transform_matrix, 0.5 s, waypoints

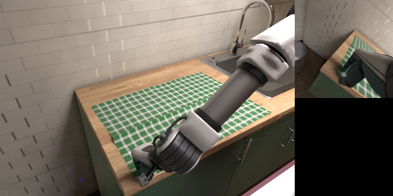R 537 484 21, 0 0 -100, 100 9 0, 9, tips 15 30 124, 15 64 125, 6 44 74, -10 41 66. Camera 214 649 555, 72 -40 -57, -49 -87 0
matrix: -0.087 0.996 -0.002 0.537 0.996 0.087 0.003 0.484 0.003 -0.002 -1.000 0.021; gripper: 0.009; thumb: 0.015 0.030 0.124; index: 0.015 0.064 0.125; middle: 0.006 0.044 0.074; ring: -0.010 0.041 0.066

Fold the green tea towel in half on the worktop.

matrix: -0.196 0.981 -0.007 0.517 0.981 0.196 -0.007 0.489 -0.006 -0.008 -1.000 0.071; gripper: 0.020; thumb: 0.015 0.022 0.124; index: 0.015 0.071 0.125; middle: 0.006 0.043 0.074; ring: -0.010 0.040 0.066
